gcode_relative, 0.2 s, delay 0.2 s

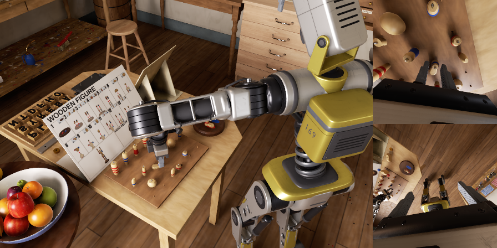R 392 -94 546, 0 0 -100, 0 -100 0, 110. L 238 462 43, 0 0 -100, -100 -1 0, 29. Base. Camera -551 577 983, 70 -20 -68, -27 -96 0

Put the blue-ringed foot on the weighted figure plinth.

T2 G91 G1 X-0.2 Y0.1 Z-0.6
